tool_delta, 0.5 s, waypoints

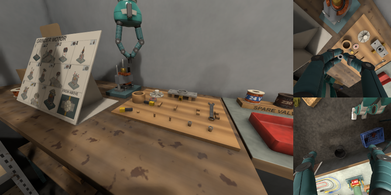R 393 0 -202, 0 100 0, -72 0 70, 126, tips 0 -75 146, 12 74 147, -12 74 147. L -60 -2 414, 0 100 0, 97 0 26, 2, tips 0 10 145, 12 -9 147, -12 -9 146. Base. Head 44 23. Camera 195, 0 38 92, 100 0 0

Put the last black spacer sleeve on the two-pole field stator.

R500500500 L603450508501501501498t500492497i500508497m500505498 B500500500
